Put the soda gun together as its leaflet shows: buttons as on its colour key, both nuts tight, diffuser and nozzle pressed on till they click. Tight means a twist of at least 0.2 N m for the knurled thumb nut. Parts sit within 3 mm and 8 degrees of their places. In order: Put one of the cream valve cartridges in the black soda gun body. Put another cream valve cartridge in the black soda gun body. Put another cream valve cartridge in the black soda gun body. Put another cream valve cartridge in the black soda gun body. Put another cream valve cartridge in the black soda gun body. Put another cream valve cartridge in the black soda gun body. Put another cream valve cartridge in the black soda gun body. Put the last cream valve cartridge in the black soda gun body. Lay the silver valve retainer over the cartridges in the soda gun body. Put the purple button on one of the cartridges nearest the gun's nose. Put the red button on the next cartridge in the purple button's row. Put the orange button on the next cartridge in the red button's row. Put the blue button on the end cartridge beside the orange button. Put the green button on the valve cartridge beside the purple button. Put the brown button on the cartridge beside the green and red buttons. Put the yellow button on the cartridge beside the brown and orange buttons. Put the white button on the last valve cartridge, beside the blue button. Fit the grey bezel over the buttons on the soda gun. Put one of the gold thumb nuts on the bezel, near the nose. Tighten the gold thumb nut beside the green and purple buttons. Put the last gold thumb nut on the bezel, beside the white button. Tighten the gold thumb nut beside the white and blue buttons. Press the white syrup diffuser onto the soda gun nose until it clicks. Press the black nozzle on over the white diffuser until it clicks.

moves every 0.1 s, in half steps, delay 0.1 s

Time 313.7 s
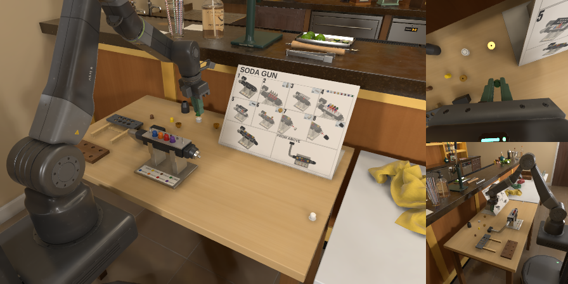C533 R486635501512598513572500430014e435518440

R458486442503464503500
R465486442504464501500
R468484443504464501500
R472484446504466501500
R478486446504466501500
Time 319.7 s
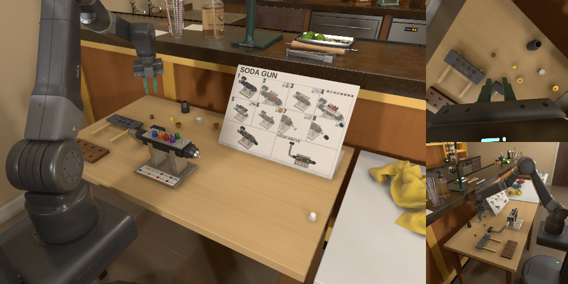C533 R438629534497599510597500525023e415523452

R477578550492500498500
R486586534492500498500
R491582516492500498500
R496568505
R499546502498500499500
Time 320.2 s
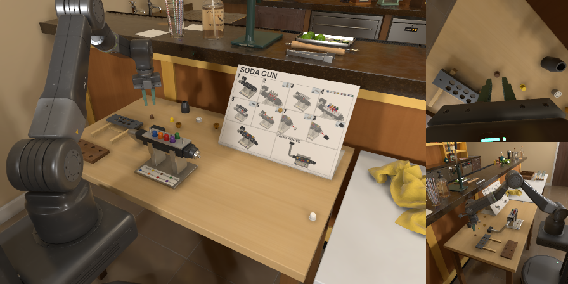C533 R432650547500600501597500525023e412542470

R501528498
R501512498
hold
hold
hold
hold
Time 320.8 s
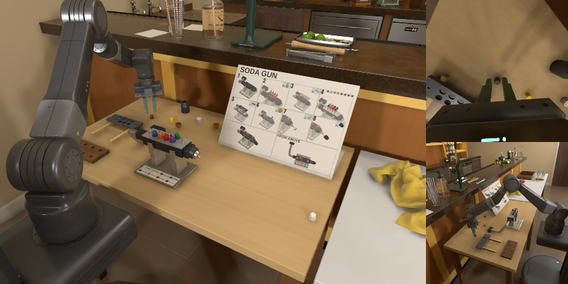C533 R432657547500600500597500525023e412546473

R501498496
R502496494
hold
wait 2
R501506498
R501512498
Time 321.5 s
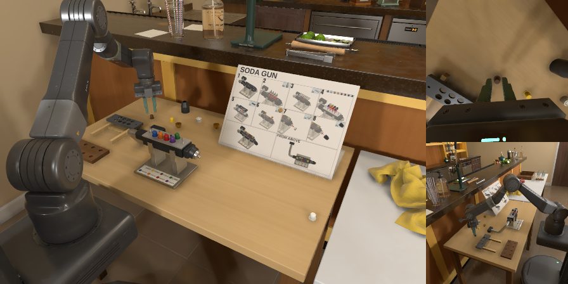C533 R432657547500600500597500525023e412546473

R501514498
R501512498
R501510498
R501506498
R501502496
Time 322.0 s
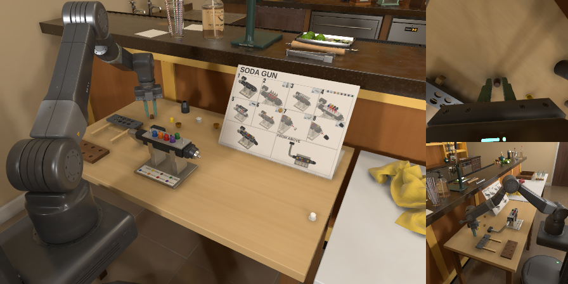C533 R432661547500600500597500525023e412548474

hold
R501498498
hold
R501498498500500500478
hold
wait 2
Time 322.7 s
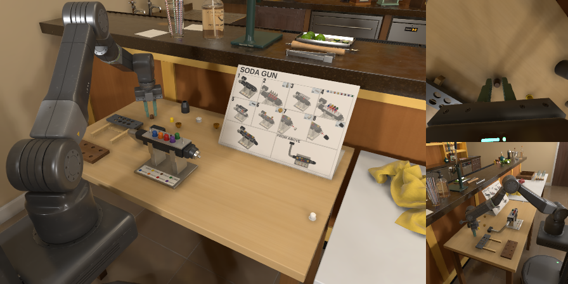C533 R432661547500600500597500525022e412548474

hold
hold
R501494498
R501478498
R501456496
R503428490
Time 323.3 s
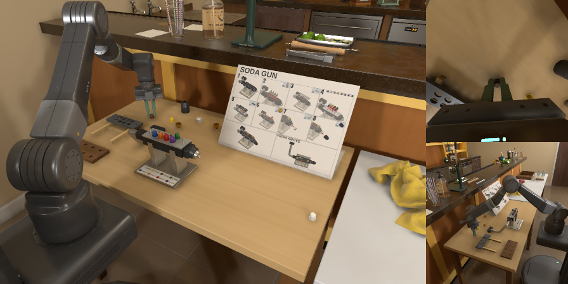C533 R432660547500600500597500525014e412547474

R505408481
R511402468
R519404455
R526414439
R531430421
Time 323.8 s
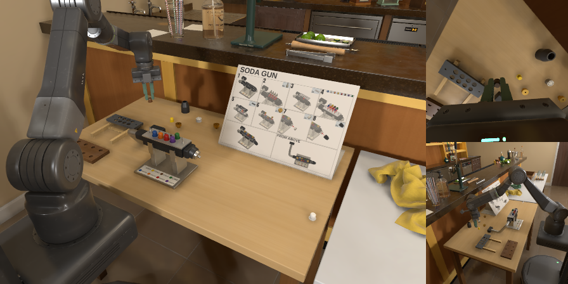C533 R434636541500600500597500525014e413532462

R534448410
R538464403
R539480399
R540490397
R540496397
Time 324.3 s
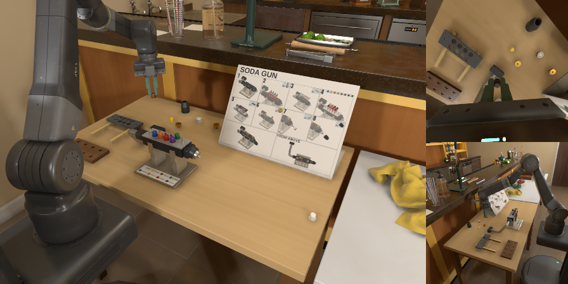C533 R444624516500600500597500525014e417516442

R540498395
R540498395
R540498397
R540498397
R540498397
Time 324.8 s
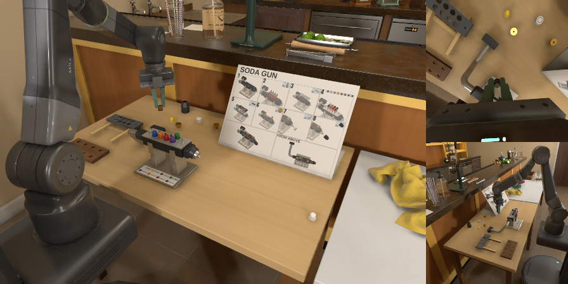C533 R455623488500600500597500525014e420507424

R539500399
R538500405
R531504421
R523512442
R511520468
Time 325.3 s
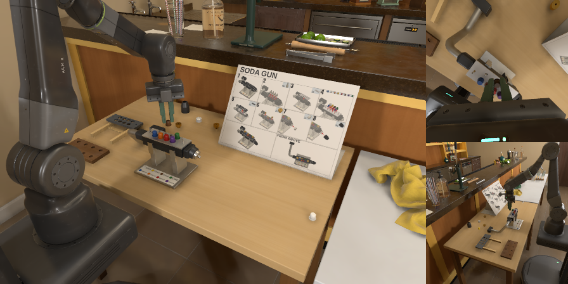C533 R465624462500600501597500525014e422502410

R503520488
R500514500
hold
hold
hold
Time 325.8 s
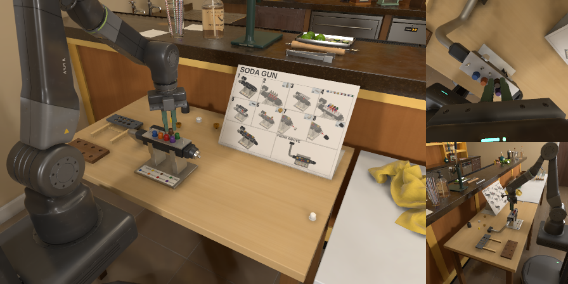C533 R467628458500600500597500525014e423503411

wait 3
R498500499
hold
hold
R500500500
hold
hold
R498502499
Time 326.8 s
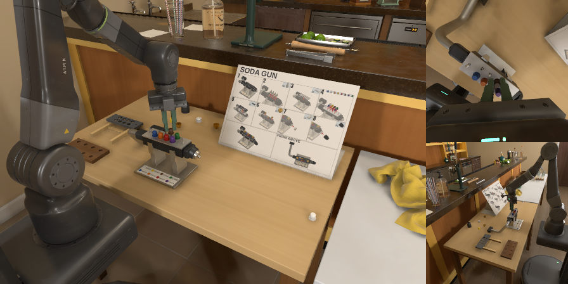C533 R467628459500600500597500525014e423503411

R498506499
R498508499
R500508500
R501508498
R499508498
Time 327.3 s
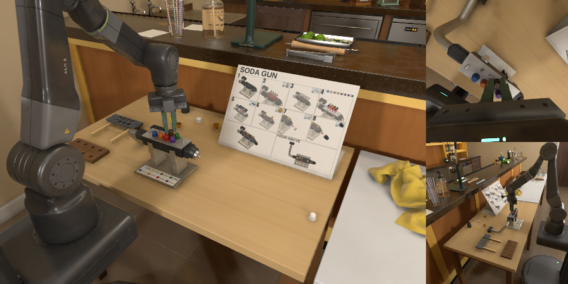C533 R466630459500600500597500525014e424503412

hold
hold
hold
R500500500500500500510
R500500500500500500509
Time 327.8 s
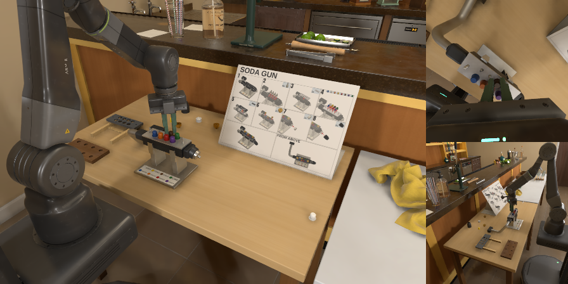C533 R466631459500600500597500525014e424504413

hold
hold
R498490499
R499476502
R496472520
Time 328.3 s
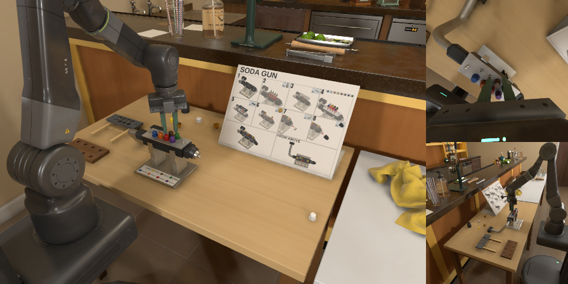C533 R466629459500600500597500525023e424503413

R492480550
R487490575
R486496594
R484500599
R483500601
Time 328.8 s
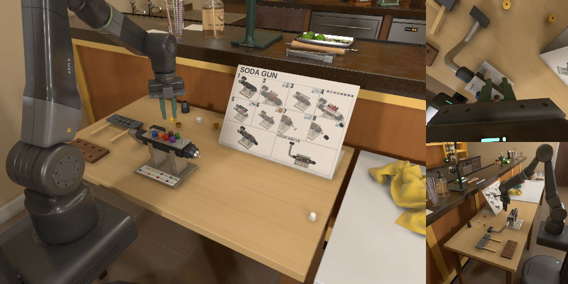C533 R464626477500600500597500525023e423505419

R485498602
R485498602
R483500601
R483500601
R484506599
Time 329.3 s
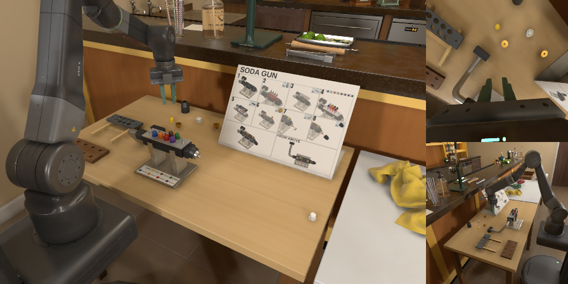C533 R460626506500600499597500525023e424514437

R485514598
R486528594
R488544586
R490564572
R491580554
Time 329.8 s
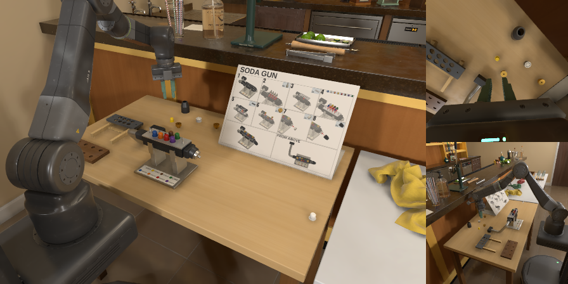C533 R456634532500600499597500525023e424528456

R494586536
R496580520
R498564506
R500544500
R501524498
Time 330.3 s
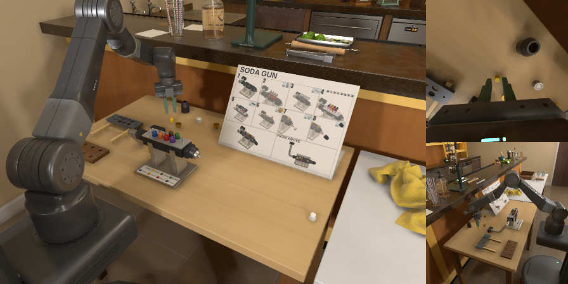C533 R454655540500600500597500525023e425542469

R501510498
hold
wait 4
R501496496
hold
hold
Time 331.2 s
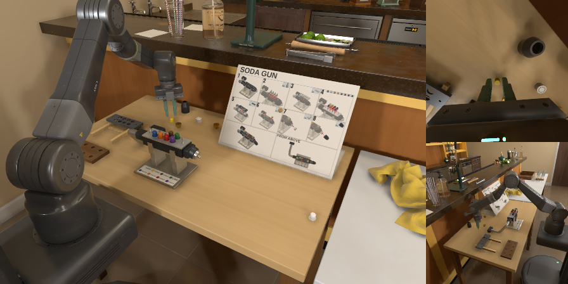C533 R455657539500600500597500525023e425544470

hold
R501506496
R501512496
R501514498
R499514498
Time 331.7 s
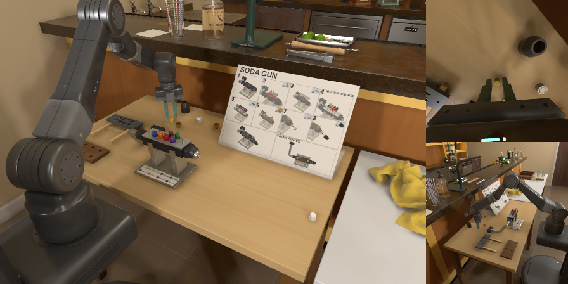C533 R455659539500600500597500525023e425544471

R499510498
R501506498
hold
R501500498
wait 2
R501498498500500500478
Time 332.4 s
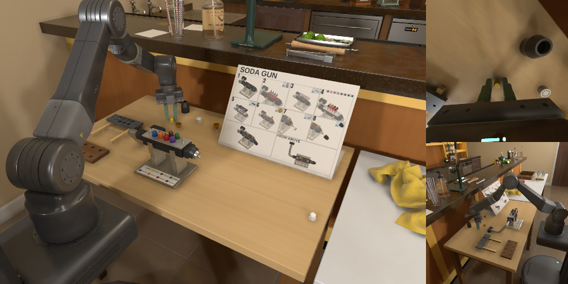C533 R455661539500600500597500525023e425546472

hold
hold
hold
R501488498
R499468498
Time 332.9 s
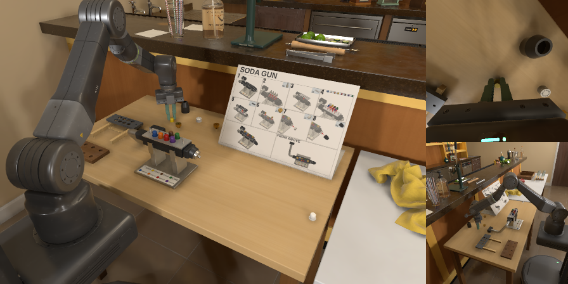C533 R455661539500600500597500525014e425546472

R500444494
R501424488
R502410478
R504404464
R505408447
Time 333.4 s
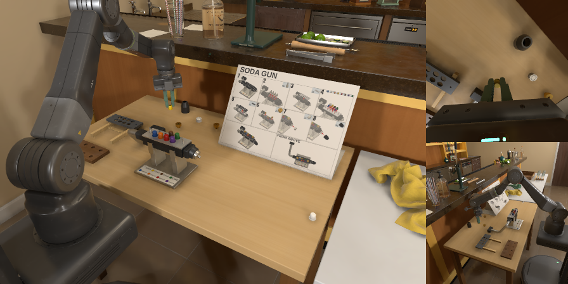C533 R455643536500600500597500525014e424537465

R505420431
R507438417
R510454407
R510468399
R509482395
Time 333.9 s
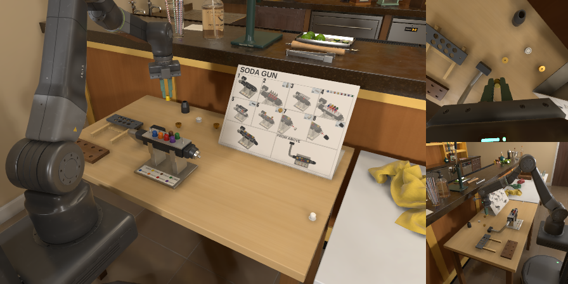C533 R457625515500600500597500525014e423519445

R509490395
R509496395
R509498395
R509498395
R509498395
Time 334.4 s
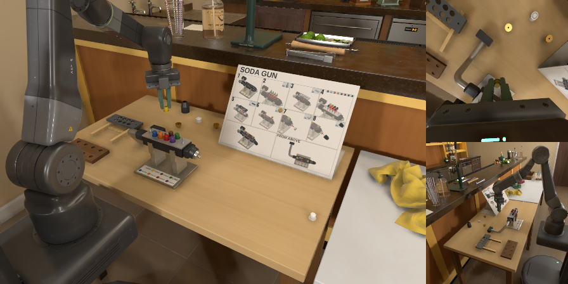C533 R459623486500600500597500525014e422508426

R508500398
R507504410
R505508431
R502514457
R501520482
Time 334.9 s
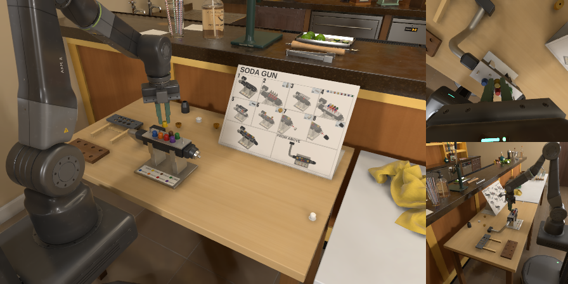C533 R461625463500600500597500525014e420502410

R501518496
R500510500
hold
hold
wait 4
R498500501
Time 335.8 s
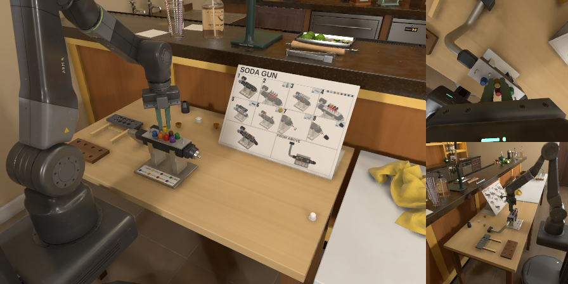C533 R462628462500600500597500525014e421503412

hold
R500500500
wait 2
R499500498
R499504498
R500506500
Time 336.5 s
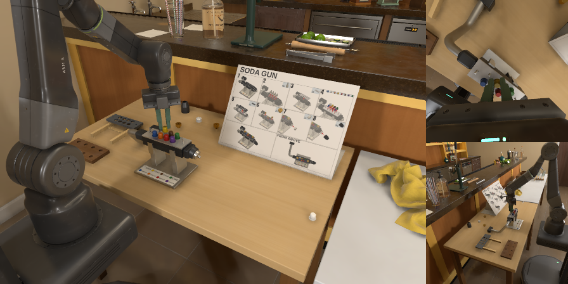C533 R461628462500600500597500525014e421503412

R500508500
R499510498
R499510498
hold
hold
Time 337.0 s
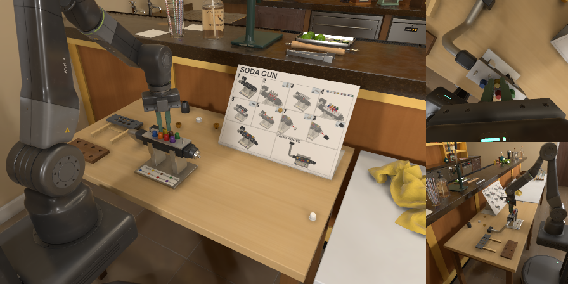C533 R461631462500600500597500525014e422503414

hold
R501500498500500500510
R501500498500500500509
hold
hold
hold
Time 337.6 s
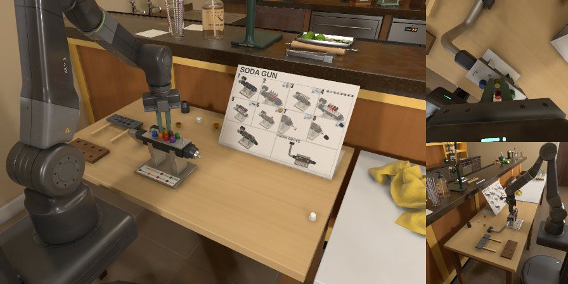C533 R462631462500600500597500525022e422504414

hold
R501490498
R503474497
R521470485
R548480470
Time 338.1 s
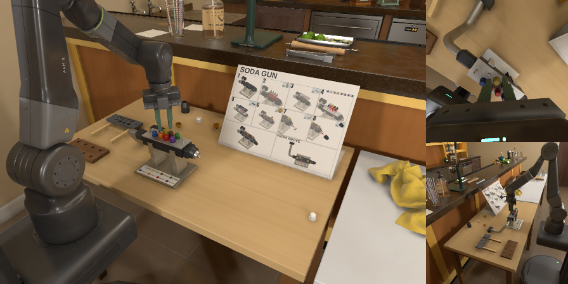C533 R462628461500600500597500525023e421503412

R573492456
R586498448
R593500445
R595500444
R594500442
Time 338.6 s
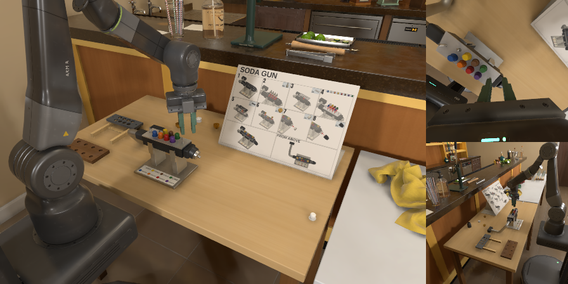C533 R484626449500600500597500525023e429503409

R594498442
R593498443
R593500443
R593500443
R595500444
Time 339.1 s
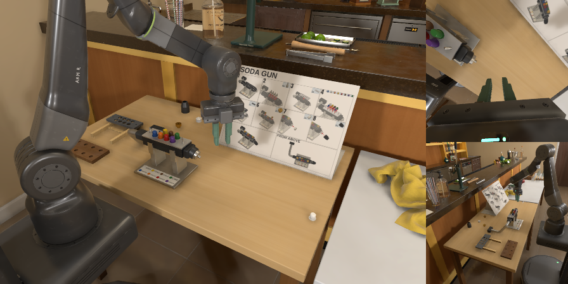C533 R510626433499600500597500525023e443507408

R593500443
R593500443
R593498443
R591498443
R591502445
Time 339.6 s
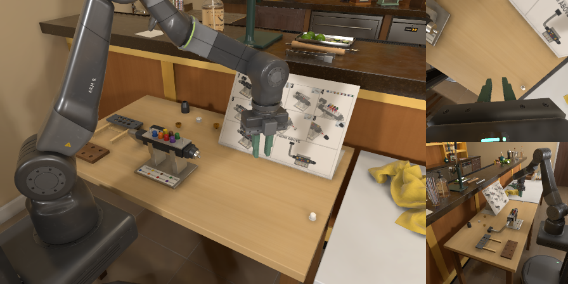C533 R536626417500600500597500525023e460513405

R591508445
R586522448
R581540450
R570562458
R555580466
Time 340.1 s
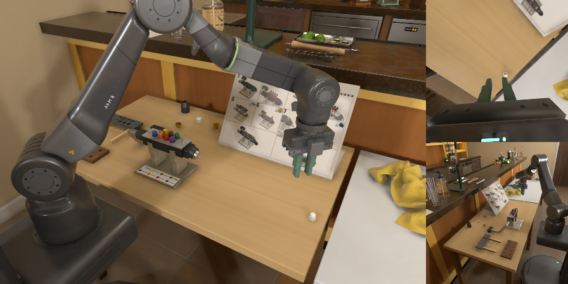C533 R560633403499600500597501525023e478526401

R536588477501500498500
R518584488
R506568493
R501548498
R498528499
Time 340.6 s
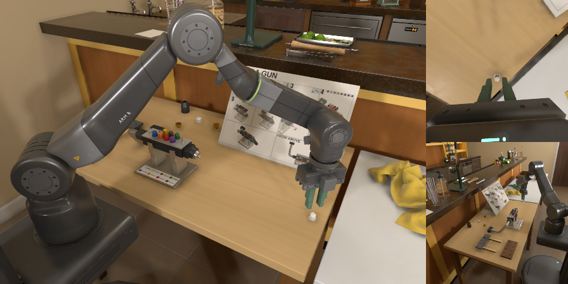C533 R568655398500600500597500525023e493540400

hold
R498500499
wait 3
R496498499
R496498501
R496496501
hold
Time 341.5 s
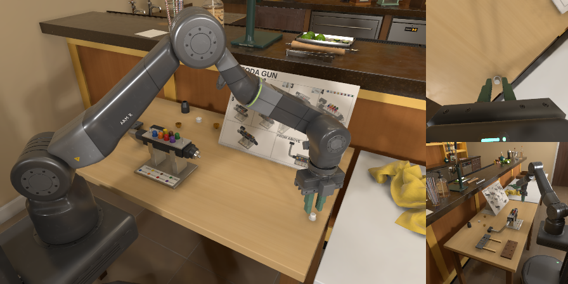C533 R568657398500600500597500525023e494542400

hold
hold
R498506499
R498512499
R498514499
R498512499
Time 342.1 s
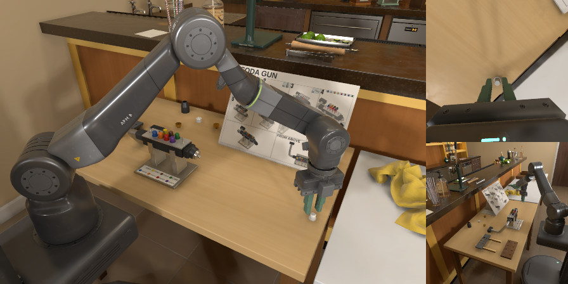C533 R568659398500600500597500525023e494543400

R498510499
R498506499
hold
hold
hold
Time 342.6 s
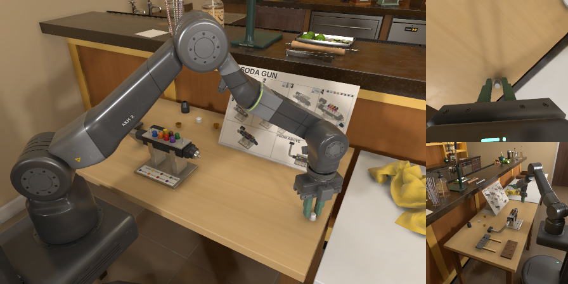C533 R568661398500600500597500525023e495544401

R498498499500500500478
hold
hold
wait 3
R498488499
R496470499
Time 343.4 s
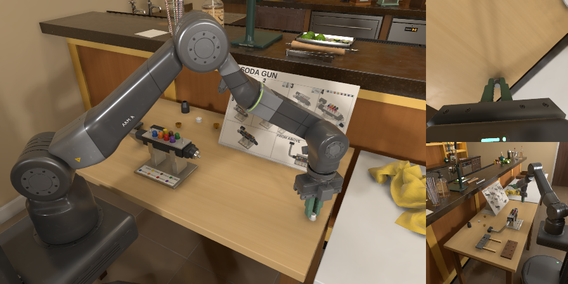C533 R568661398500600500597500525013e496544401

R494444500
R491422504
R483410510
R473404515
R460406522
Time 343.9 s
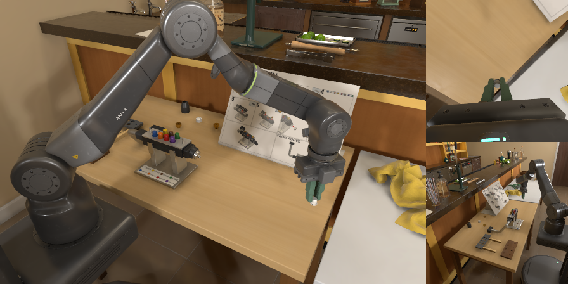C533 R566645399500600500597500525013e488535400

R446416530
R433430537
R423444543
R418458547
R413472550
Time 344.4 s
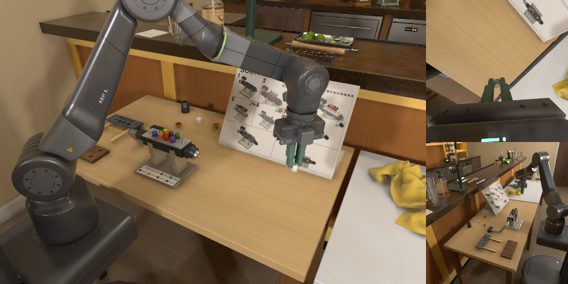C533 R551625408500600500597500525013e470519402

R410484553
R408492553
R408496553
R408498553
R408498553
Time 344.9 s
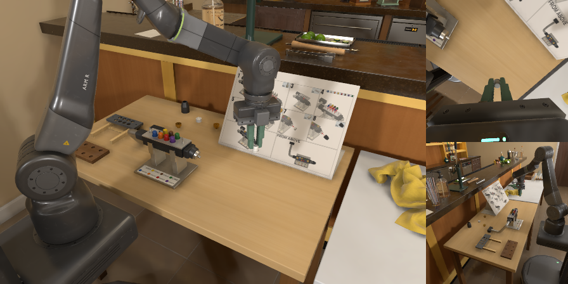C533 R527621423500600500597500525013e452510405

R410498553
R410498553
R409500551
R409500551
R410498553
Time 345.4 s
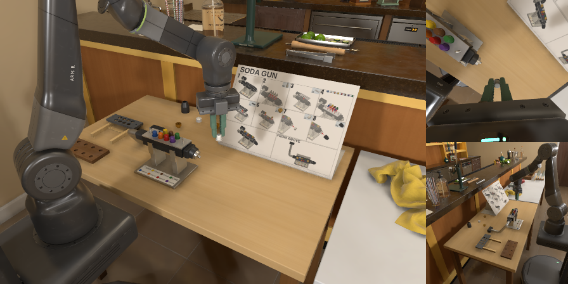C533 R502621438500600500597500525013e436504406

R410498553
R410498553
R410498553
R410500553
R410500551
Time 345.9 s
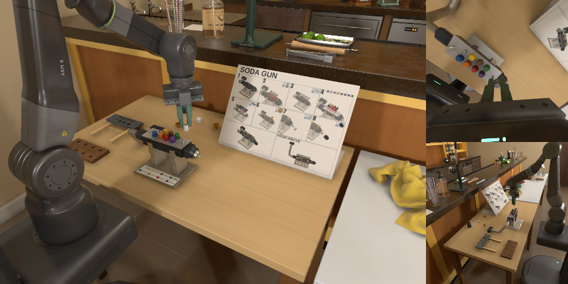C533 R477620452501600500597500525013e424502406

R413502550
R430512542
R452526528
R475532516
R492528506
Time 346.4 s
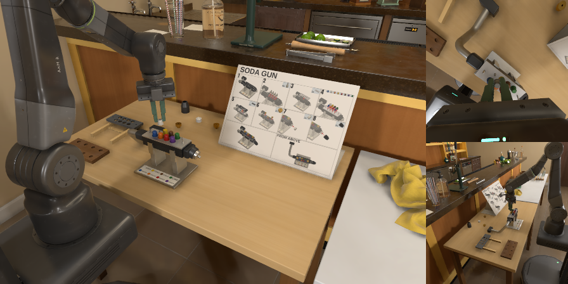C533 R457623464500600500597500525013e418502409

R499518502
hold
hold
R499500498
hold
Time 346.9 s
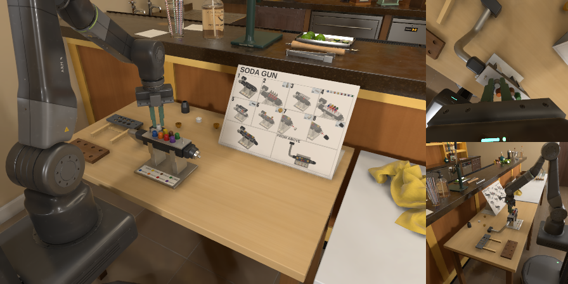C533 R456628465500600500597500525013e419503412

R500500500
R500502500
R500506500
R501508498
R501508498
